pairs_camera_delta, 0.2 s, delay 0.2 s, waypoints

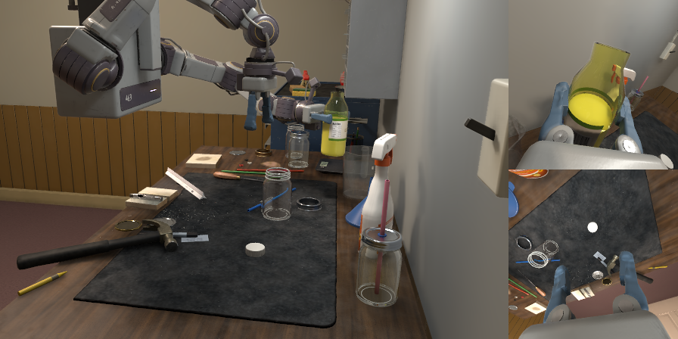R 10 -100 968, -1 96 28, -42 25 -87, 72. L 222 -140 1260, 71 21 -67, -70 19 -69, 67. Base. Camera 483, 1 -96 -28

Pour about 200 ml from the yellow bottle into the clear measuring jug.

R: position x=+0 y=+14 z=+4 | L: position x=+5 y=+2 z=+11 rotation rx=-2.2 ry=-0.7 rz=+2.2 grip=-9 | base forward=+0 left=+0 turn_left=+0.0
